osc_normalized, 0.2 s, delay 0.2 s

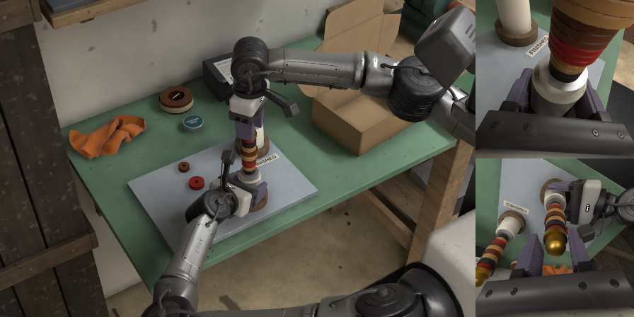R 600 134 1038, 0 0 -100, -57 82 0, 37. L 601 136 861, 40 -85 -34, -90 -43 0, 58. Base. Camera -318 708 1989, 62 -37 -69, -52 -85 -1

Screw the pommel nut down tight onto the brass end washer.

[0.006, 0.001, -0.001, 0.000, 0.000, -0.215, 0.99, 0.000, 0.000, 0.000, 0.000, 0.000, 0.000, -0.03, 0.000, 0.000, 0.000]
